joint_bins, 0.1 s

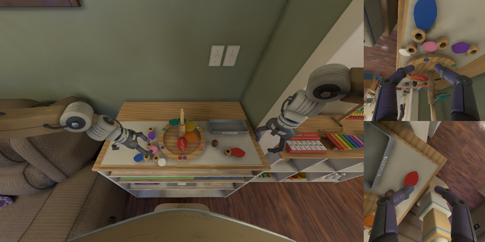R joints 107 51 -119 106 -72 6 -68, 370 -363 164, 0 0 -100, -86 -52 0, 43, tips 0 -30 146, 0 29 147. L joints 80 46 -103 110 -42 -10 -11, 393 161 108, 20 -46 -86, 92 39 0, 42, tips 0 30 146, 0 -29 146. Torso joints 627. Base. Head 0 49. Camera 94 0 634, 66 0 -75, 0 -100 0

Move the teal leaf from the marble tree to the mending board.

128 128 128 128 128 128 128 88 128 128 128 128 128 128 138 114 129 112 122 144 123 86 128 128 128 128 128 128 128 128 128 128 128 128
